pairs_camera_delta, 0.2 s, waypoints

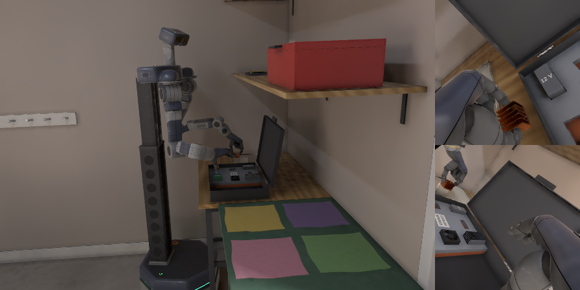R 32 96 1724, 38 71 60, 53 -69 49, 96, tips 15 -12 123, 21 106 124, 4 106 125, -13 107 122, -28 104 102. L 126 52 2196, 4 97 25, -100 6 -7, 19, tips 15 -23 124, 16 -68 125, 7 -45 63, -10 -43 56, -22 -42 51. Base. Camera 721, -4 -97 -25

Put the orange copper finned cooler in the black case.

R: position x=+0 y=+0 z=+0 | L: position x=-15 y=+15 z=-35 rotation rx=-0.2 ry=+2.5 rz=+0.3 grip=-15 thumb thumb_x=+1 thumb_y=-16 thumb_z=-4 index index_x=+2 index_y=+16 index_z=-5 middle middle_x=+0 middle_y=+0 middle_z=+0 ring ring_x=+0 ring_y=+1 ring_z=+0 little little_x=+0 little_y=+0 little_z=+0 | base forward=+0 left=+0 turn_left=+0.0
